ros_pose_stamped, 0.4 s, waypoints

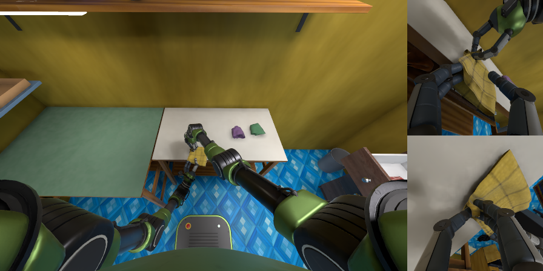R 613 80 28, -20 -10 -98, -64 -74 20, 0, tips 0 -6 146, 12 5 148, -12 6 147. L 513 80 23, 99 -11 -8, -2 -71 71, 45, tips 0 32 145, 12 -31 147, -12 -30 147. Base. Head 0 54. Camera 107 1 907, 58 0 -81, 0 -100 0
right_pose: {position: {x: 0.6130, y: 0.0802, z: 0.0285}, orientation: {x: 0.929, y: -0.353, z: -0.076, w: 0.081}}
right_gripper: {position: 0.0000}
right_thumb: {thumb_x: 0.0000, thumb_y: -0.0061, thumb_z: 0.1460}
right_index: {index_x: 0.0115, index_y: 0.0052, index_z: 0.1478}
right_middle: {middle_x: -0.0115, middle_y: 0.0055, middle_z: 0.1471}
left_pose: {position: {x: 0.5135, y: 0.0803, z: 0.0230}, orientation: {x: 0.693, y: 0.243, z: 0.611, w: 0.295}}
left_gripper: {position: 0.0455}
left_thumb: {thumb_x: 0.0000, thumb_y: 0.0325, thumb_z: 0.1454}
left_index: {index_x: 0.0115, index_y: -0.0307, index_z: 0.1466}
left_middle: {middle_x: -0.0115, middle_y: -0.0295, middle_z: 0.1467}
base: {forward: 0.0000, left: 0.0000, turn_left: 0.000}
head: {pan: -0.001, tilt: 0.948}

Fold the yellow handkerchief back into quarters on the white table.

right_pose: {position: {x: 0.6124, y: 0.0792, z: 0.0284}, orientation: {x: 0.929, y: -0.353, z: -0.076, w: 0.081}}
right_thumb: {thumb_x: 0.0000, thumb_y: 0.0068, thumb_z: 0.1398}
right_index: {index_x: 0.0115, index_y: -0.0061, index_z: 0.1426}
right_middle: {middle_x: -0.0115, middle_y: -0.0039, middle_z: 0.1433}
left_pose: {position: {x: 0.5089, y: 0.0771, z: 0.0215}, orientation: {x: 0.694, y: 0.243, z: 0.610, w: 0.296}}
left_gripper: {position: 0.0536}
left_thumb: {thumb_x: 0.0000, thumb_y: 0.0366, thumb_z: 0.1454}
left_index: {index_x: 0.0115, index_y: -0.0358, index_z: 0.1461}
left_middle: {middle_x: -0.0115, middle_y: -0.0353, middle_z: 0.1462}
base: {forward: -0.0004, left: 0.0003, turn_left: 0.001}
head: {pan: -0.001, tilt: 0.958}
